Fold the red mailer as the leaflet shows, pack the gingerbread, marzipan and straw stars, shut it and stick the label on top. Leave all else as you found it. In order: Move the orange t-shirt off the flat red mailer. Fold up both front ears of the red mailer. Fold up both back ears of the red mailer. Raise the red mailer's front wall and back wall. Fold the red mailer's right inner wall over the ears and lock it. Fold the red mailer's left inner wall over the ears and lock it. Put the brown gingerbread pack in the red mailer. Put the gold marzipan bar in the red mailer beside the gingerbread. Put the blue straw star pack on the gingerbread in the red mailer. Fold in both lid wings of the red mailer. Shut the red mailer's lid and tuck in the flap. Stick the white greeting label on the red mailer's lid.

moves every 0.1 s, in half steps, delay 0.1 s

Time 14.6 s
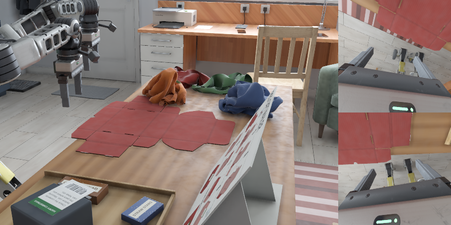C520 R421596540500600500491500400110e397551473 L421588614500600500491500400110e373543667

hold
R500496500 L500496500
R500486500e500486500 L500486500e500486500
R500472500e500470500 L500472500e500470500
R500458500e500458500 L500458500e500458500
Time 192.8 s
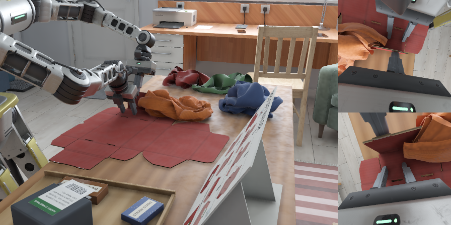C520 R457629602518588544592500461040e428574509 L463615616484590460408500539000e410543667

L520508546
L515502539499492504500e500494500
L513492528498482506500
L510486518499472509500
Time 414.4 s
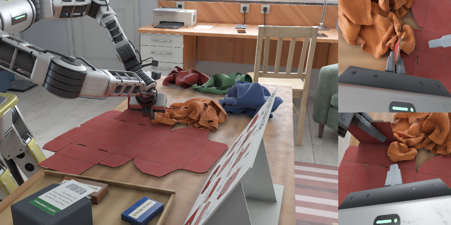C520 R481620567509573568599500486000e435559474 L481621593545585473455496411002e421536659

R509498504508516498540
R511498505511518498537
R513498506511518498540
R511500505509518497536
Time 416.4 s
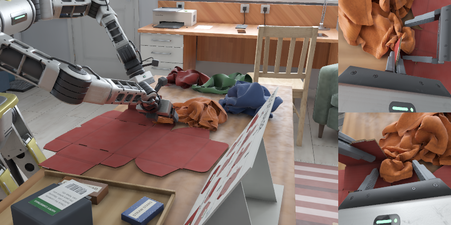C520 R489626582525564573594501467092e434567488 L481621593545585474455496411002e422536658

R501502496498502499490
R496502499500500500490e504492498
R496502499501500498490
R496502499498500499490
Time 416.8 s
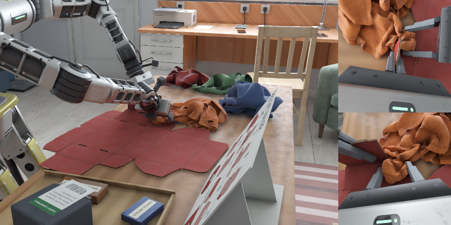C520 R489626582525564572594501466064e435566487 L481621593545585473455496411002e422536658

R496504499498500499490
R494504501500500500490
R494502501500500500490
R493502500500500500490
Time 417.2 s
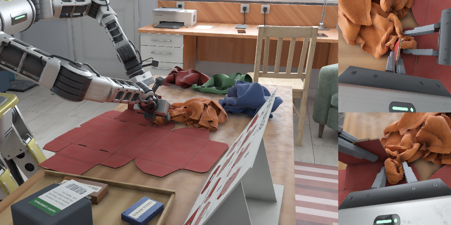C520 R488626582526564572594500466044e435566487 L481621593545585473455496411002e422536658

R496504499498500499490
R497504501498500499490
R498504499500500500490
R498502499499500502490
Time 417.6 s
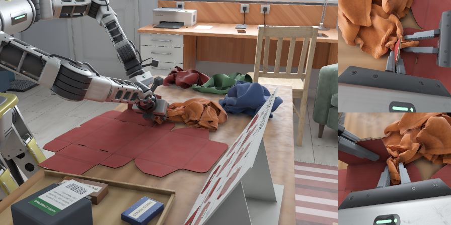C520 R487626582526564572594500466024e435565486 L481621593545585473455496411002e422536658

R500504500499500502492
R500502500500500500493
hold
hold
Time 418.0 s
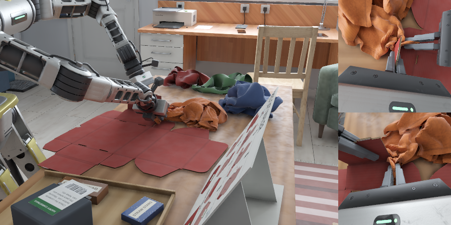C520 R487626582526564572594500466008e435565486 L481621593545585473455496411002e422536658

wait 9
R498502499
R496500495
R494498491
R494496491
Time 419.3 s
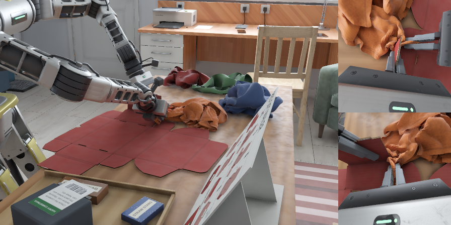C520 R487626582526564572594500466008e435565486 L481621593545585473455496411002e422536658

R495494489
R497494491
R497494491
R495494489
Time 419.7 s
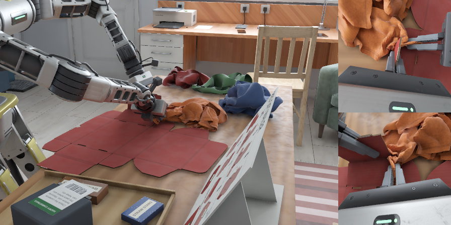C520 R486625580526564572594500466008e435564483 L481621593545585473454496411002e421536658

R496494488
R497496486
R497496486
R497494486
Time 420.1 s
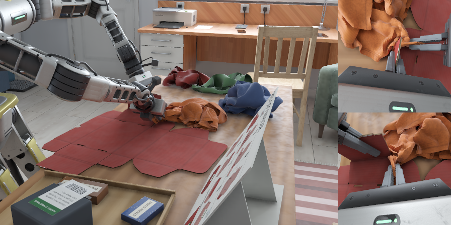C520 R485624578526564572594500466008e435563481 L481621592545585472454495411002e421536659

R497494486
R495494485
R497494483
R498496482
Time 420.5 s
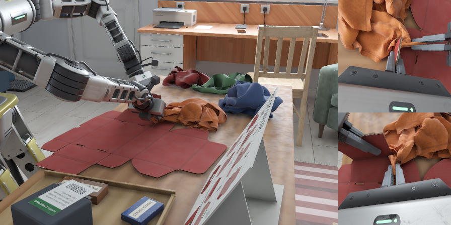C520 R484623576526564573594500466008e435562478 L481621592545585471454495412003e421536659

R500498486
R499498490497500501500
hold
hold
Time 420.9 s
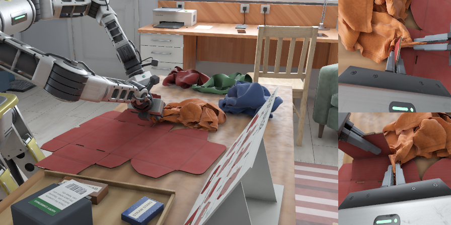C520 R484622575526564573594500466008e435562477 L480621592545584471453494412003e421536659

hold
R500498488
R500498486
R501496484
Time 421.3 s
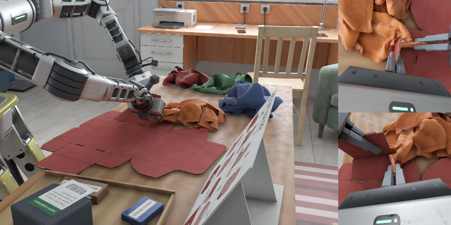C520 R484622574526564572594500466008e435562477 L480621592545584471453494412003e421536659

R500496481
R500496481
R502498482
R507498486
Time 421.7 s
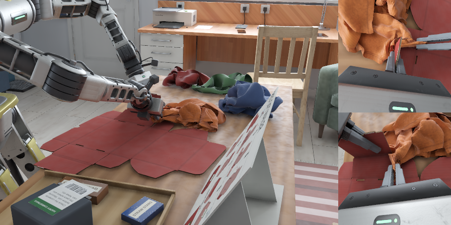C520 R483622572526564572594500467008e434561475 L480621591545584470453494412003e421536659

R513498487
R519498489
R521498490
R521500490
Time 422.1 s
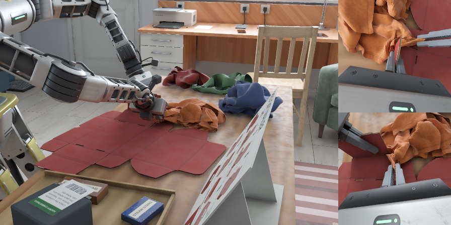C520 R486621572525564573594500467008e434562475 L481620591545584470453494412003e421536658

R523498491
R524498492
R523498494
R519500493
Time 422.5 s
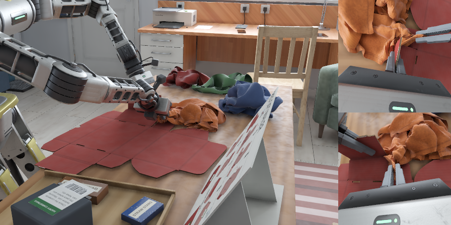C520 R489621572525564573594501467008e434563477 L481620592545584471453495412003e421536658

hold
hold
hold
R517496492496492488500
R526496493491480477500 L498504511506496502500
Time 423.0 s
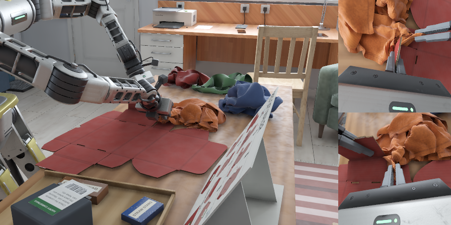C520 R490622573525564573595501467008e434564478 L481620592545584471453495412003e421536658

R522494493489474473500 L496500507515496495500
R514492490490474472500e503494502 L493494503525498490500
R510492488490476472500 L490490501529498488500
R512492489490476472500 L491490499529498488500
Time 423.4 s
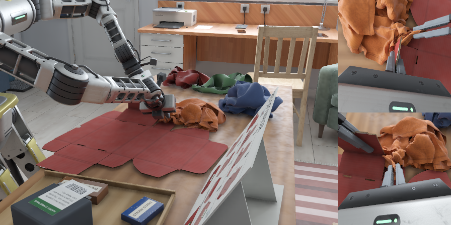C520 R492621573522565573598483486008e434565481 L481619591549584478454504411003e423536657

R512496489489474473500 L489490498529496488500
R514502490487474472500 L491490496529496488500
R514506493488476471500 L492490495529498488500
R513506494490476472500 L490490493529498488500
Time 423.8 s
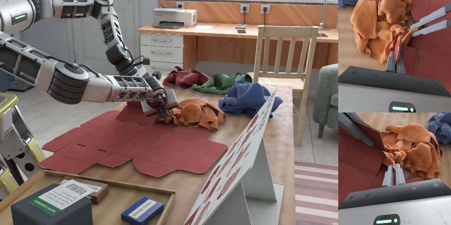C520 R493620572520566573593464507008e434565482 L480616589558581494456525414003e427536652

R515508495489474473500 L490490493528498487500
R516506498489474473500 L489490491528498487500e530500455
R514506500490474472500 L489490491528498487500e530496450
R513504502490474472500 L489488488528498487500
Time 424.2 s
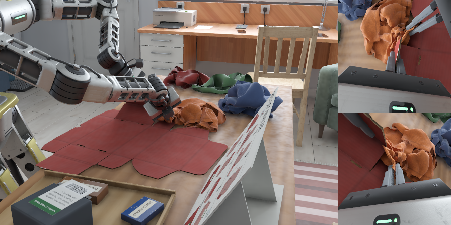C520 R495621573518567572581449527007e434566485 L478614587565575510459546421002e433537644

R511502505489474473500 L489490488528498487500
R510502507489474473500 L489492488528498487500
R511498509490474472500 L490492486528500487500
R508496510490476475500 L488492485528500487500
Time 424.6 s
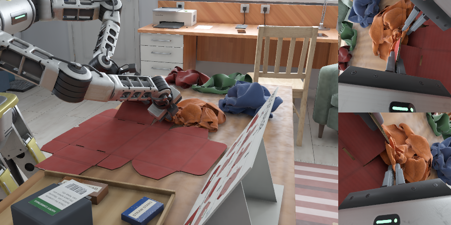C520 R497622575517569571563437546007e435566489 L477612584572565524465564431002e439538632

R507494512492484483500 L488494485528500487500
R505494511 L490496486526500486500
R504496505 L492498490515500491500
L493498496507500497500
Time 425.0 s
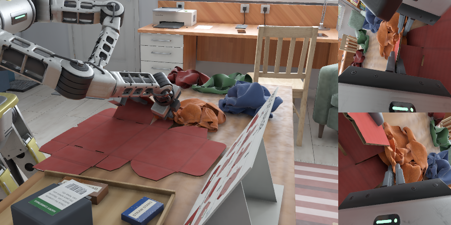C520 R497621577517570569548433556007e435565493 L475611581578552535472579445002e442541621

hold
hold
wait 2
R504500501
R506500502
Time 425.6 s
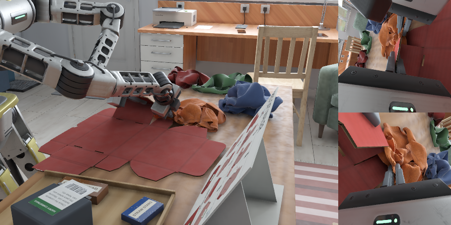C520 R497620577517570569548433556007e435565493 L475610581579550537474581447002e442542619

R509500501 L494498498e502496494
R512500503 L491498499e502494494
R513500502 L489498498
R513500502 L487498498
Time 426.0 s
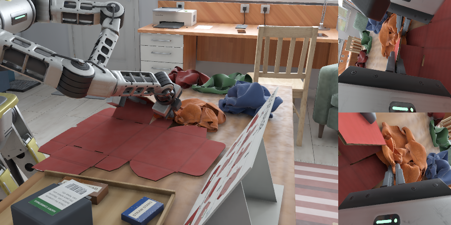C520 R498620578516570570548433556007e435565494 L474610581579550537474581447002e442541619

R513502502 L487500498
R515502503 L488498500
R515500503 L489498498
R512500503501502498495 L489498498
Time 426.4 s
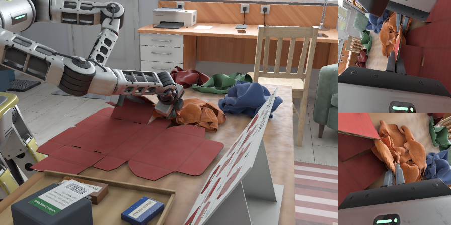C520 R500621579517570569548433556007e435565498 L473610581579550537474581447002e442541618

R513500502 L488500497
R513502502 L488500497
R513500502 L488500497
R512500503 L488498497
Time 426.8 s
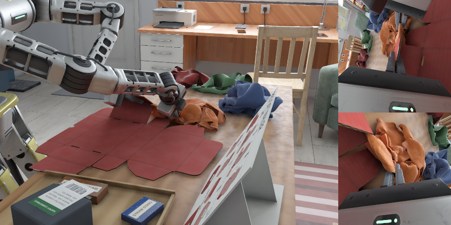C520 R502621580517570570549433556006e435564501 L471609581578550537474581447002e442542618

R513500502 L488498497
R509500504
L494502498
hold
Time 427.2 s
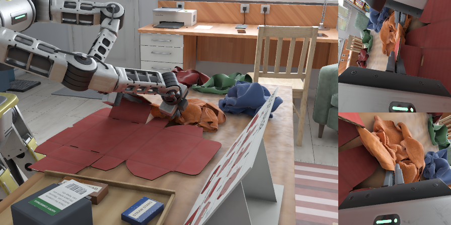C520 R504621580517570570548433556004e435564505 L470609581579549537474581447002e442542618

L494500498
hold
hold
R500500500500500500500
hold
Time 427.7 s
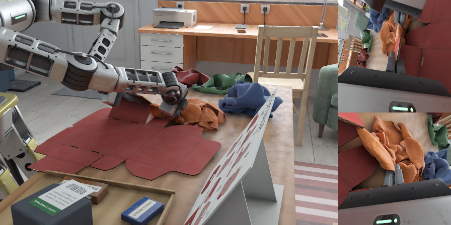C520 R503621581517570570548432556004e435564505 L470609581579549537474581447002e442542618

hold
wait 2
R504500498500502500531
hold
hold
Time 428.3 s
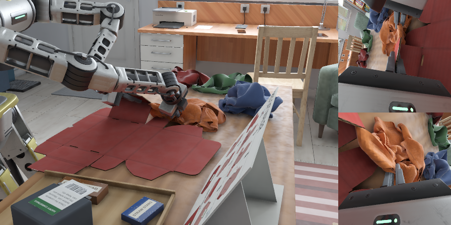C520 R503621581517570570548433556022e435564505 L470609581578550537474581447002e442542618

hold
hold
hold
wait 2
R499490490
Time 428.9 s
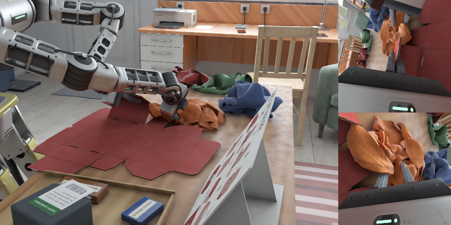C520 R504621581517570570549433556035e435564506 L470609581578550537474581447002e442542618

R500474471
R498462456500500500503
R493460452
R485462454496500499503
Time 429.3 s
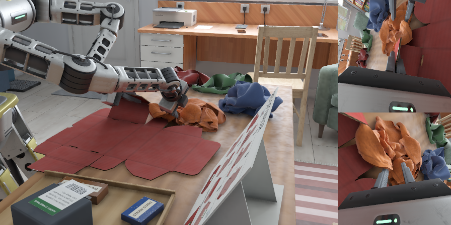C520 R503615574517570569549433556038e436563496 L470609581578550537474581447002e442542618

R474468456489498498500
R464474460486498496500 L502502504496502502500
R458480463484498495500e500464435 L508506510487502506500
R451484465482498495503 L511510517482502510500
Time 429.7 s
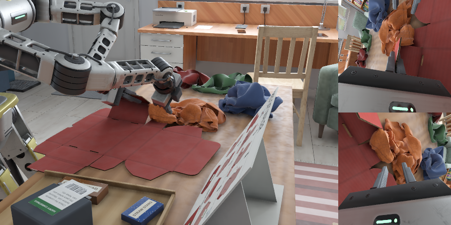C520 R497609565519575564547436561040e437559480 L470610581578552536473579445002e442542619

R450484467482498495500 L512510518482500510500
R451486465482498495500 L512512518482500510500
R452486464482498495500 L511512517482498510500
R453486467482496495500 L511514517481498511500
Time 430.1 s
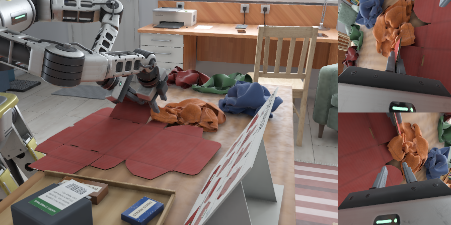C520 R487605557522582553543443570043e436551469 L473612585574562527467568435002e440540629

R452486468482496495500 L511514517479500510500
R462490475485498497503 L512516515480500508500
R482494488 L510516514482500510500
L510518514482500510500
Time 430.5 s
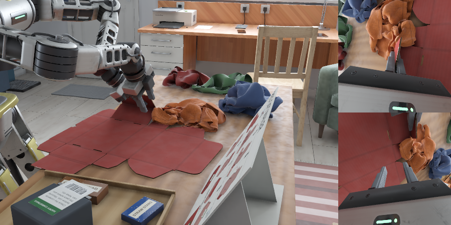C520 R478603551524587544540450577046e434546462 L475615588569570518462555426002e436539639

L510518514480500508500e481494533
R500500500 L508514510486500507500e486492525
L504506505492498504500
L500502500499498502540
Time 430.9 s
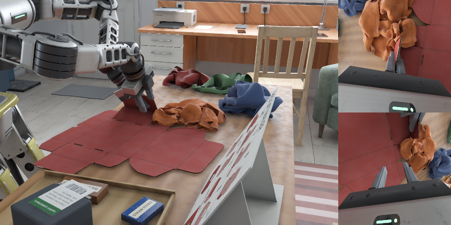C520 R478603551523587544540450577046e434545462 L477619590564576509459544420002e432538645

L500500500500500500540
L500500500500500500536
hold
hold
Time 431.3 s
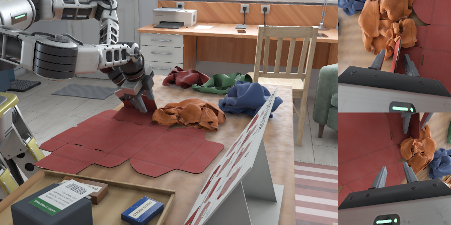C520 R478603551523587544540450577046e434545462 L477619590564576509459543420050e432538646

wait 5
L492490497
L478468493
L471452490
L469448489
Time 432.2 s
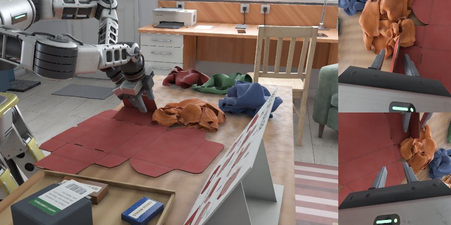C520 R478603551523587544540450577046e434545462 L474616590564576509459543420050e431537646

L471448490499500502500
L474446492497500505500e492466509
L486450503494498513500e483458522
L508456520491498521500
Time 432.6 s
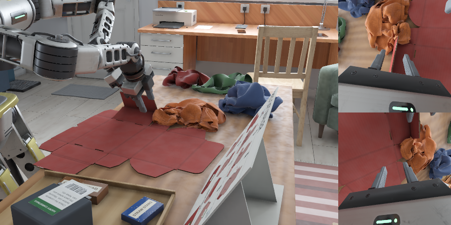C520 R478603551523587544540450577046e434545462 L468604588563577508459542419050e430531649

L526464534487498527505
L537472539484498528500
L544480539484498528508
L547484538484498528500
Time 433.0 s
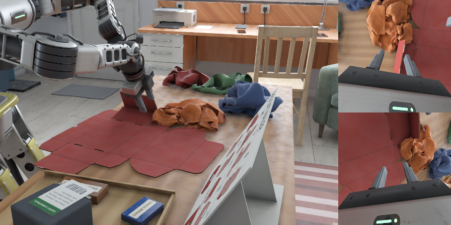C520 R478603551523587544540450577046e434545462 L472596594548588501454526415055e422524657

L551490536484498528509
L553494532484498528500
L553500528486500529509
L555504526487500527500
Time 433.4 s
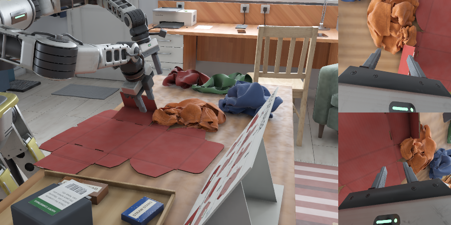C520 R478603551523587544540450577046e434545462 L483594601529595491452506413072e421524658

L556508525485498526509
L558510524484498528500
L546508518489498521500
L521504509
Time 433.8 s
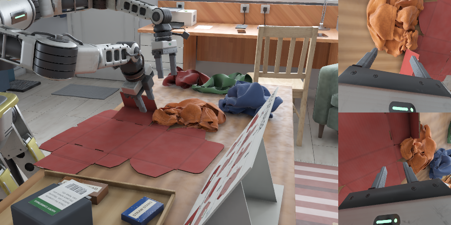C520 R478603551523587544540450577046e434545462 L495595607508598480453486413090e428528651

L505500503499500502500
L501498503
hold
hold
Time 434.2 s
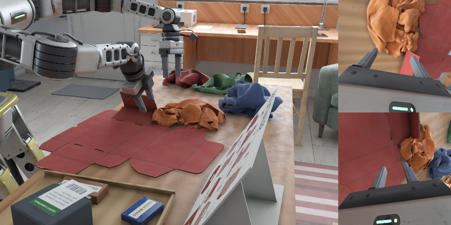C520 R478603551523587544540450577046e434545462 L498595608504597477454482413090e430530648

R497498527497500501500
R494496553496500502497
R492494564493500503500
R493494562493500503500
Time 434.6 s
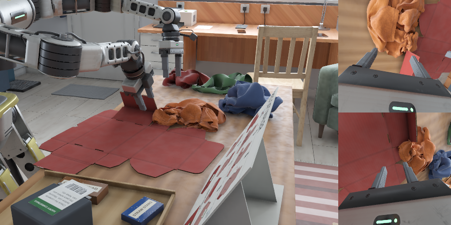C520 R477602556523588543541452578042e436545467 L498595608504597477454482413090e430530648

R491496561495500504500
R490496563495500504497
R492494564494500501500e514488566
R493496562494500501500 Le501496498
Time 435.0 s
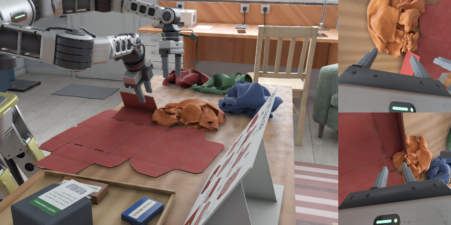C520 R475602570520590539542456580040e440544481 L498595608504597478454482413090e430530648

R495508559
R497520555
R500538543
R504550534501500498496
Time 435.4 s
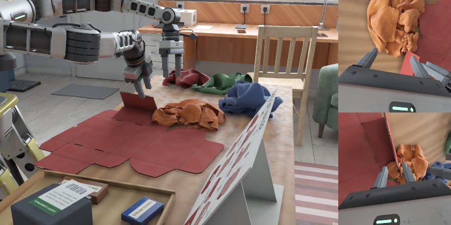C520 R474603583519591536542459581040e441544494 L498595608504597477454482413090e430529648

R506554528
R504554527
R505548522
R502538518
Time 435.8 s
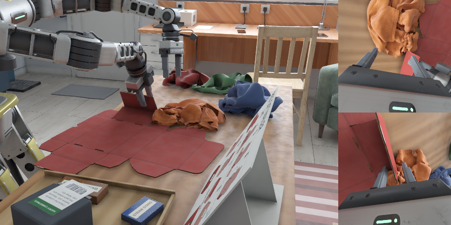C520 R475614589520591537542458581040e440551502 L498595608504597478454482413090e430529648

R502522508500500500500
R501508503
hold
R500498500500500500465
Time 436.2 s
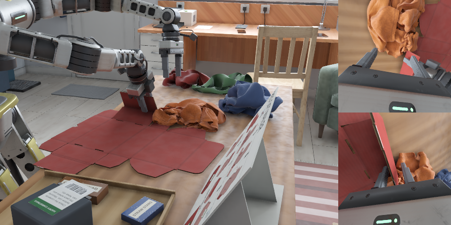C520 R475620592520591537542458581036e438554506 L498595608504597478454482413090e430529648

hold
hold
hold
hold
hold
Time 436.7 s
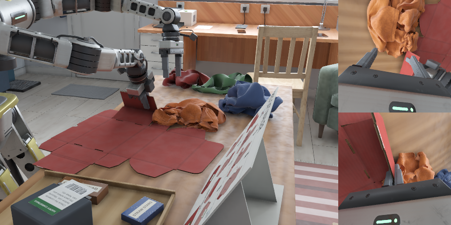C520 R475619592520591537542458581003e438554506 L498595608504597477454482413090e430529648

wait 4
R500500500503500499500
R499496497511500495500
R497490493518500490500
R495488489522500488500e505500448
R494488491522500488500e501504448
